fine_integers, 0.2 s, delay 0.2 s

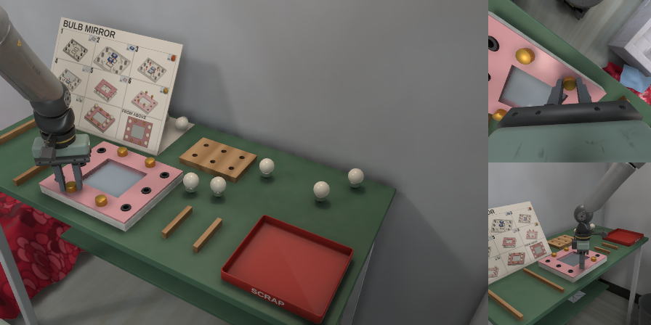R 449 186 46, 0 0 -100, -64 77 0, 25. Base. Camera -82 -535 702, 72 37 -58, 48 -88 3
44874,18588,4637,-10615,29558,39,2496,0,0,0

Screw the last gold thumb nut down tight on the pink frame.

44814,18655,4634,4177,31115,29,1167,-4,2,0
